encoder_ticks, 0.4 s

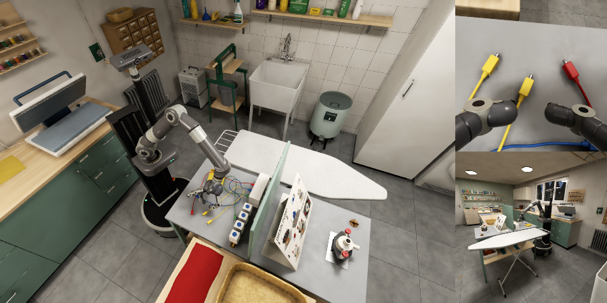R joints -43 39 -33 97 -39 69 172, 611 19 942, 4 -61 -79, -97 -22 13, 26, tips 0 -26 158, 30 124 157, 0 24 160, -30 125 156. Torso joints 709. Base. Camera 1153 -302 2134, -47 46 -75, 73 68 -4
1557,2490,1677,3150,1604,2838,4011,26,0,-26,158,30,124,157,0,24,160,-30,125,156,709,0,0,2048

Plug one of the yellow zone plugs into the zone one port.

1560,2529,1644,3158,1655,2779,4007,27,0,-26,157,30,125,157,0,24,160,-30,126,156,709,0,0,2048
